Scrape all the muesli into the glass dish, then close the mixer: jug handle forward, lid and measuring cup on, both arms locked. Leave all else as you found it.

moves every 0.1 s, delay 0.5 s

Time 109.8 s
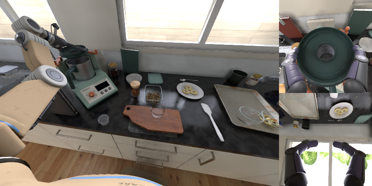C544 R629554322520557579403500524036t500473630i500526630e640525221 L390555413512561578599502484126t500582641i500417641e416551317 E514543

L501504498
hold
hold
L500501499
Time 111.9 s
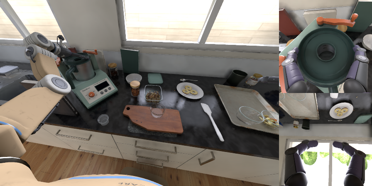C544 R629554322520558579403500524036t500473630i500526630e640525221 L390567414511561578599502484126t500583640i500418641e416559316 E514543

L503500499500481500500
L503500499500480500500
L502500500500480500500
L502500500500480500500
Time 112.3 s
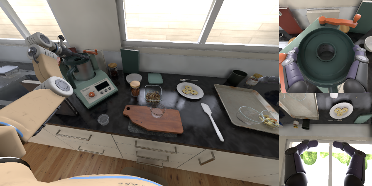C544 R629554322520558579403500524036t500473630i500526630e640525221 L390568413505561579600502493126t500583640i500418641e418561316 E514543

L502500500500481499500
L501500500500480500500
L501500500500481500500
L500500499501483500500
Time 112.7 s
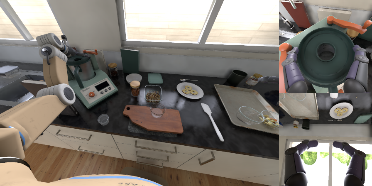C544 R629554322520558579403500524036t500473630i500526630e640525221 L390567414483561577598502520126t500583640i500418641e419567314 E514543

L500500499501486500500
L499500498500490500500t500485506i500525508
Lt500495503i500508504
L499500498500498499500t500501499i500499499
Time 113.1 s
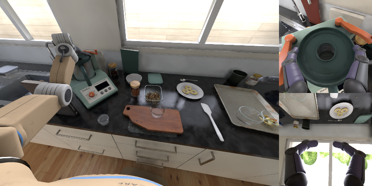C544 R629554322520558579403500524036t500473630i500526630e640525221 L390568414463562569589502546126t500583640i500418641e418564315 E514543

Lt500503498i500497498
Lt500504497i500496497
Lt500509493i500490494
Lt500508494i500490493
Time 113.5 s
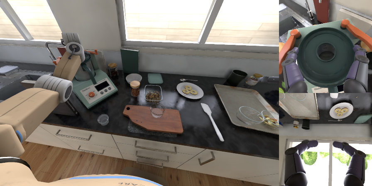C544 R629554322520558579403500524036t500473630i500526630e640525221 L390568414451561562580502560126t500583640i500418641e419559317 E514543

Li500494496
Lt500502499
hold
L500497498
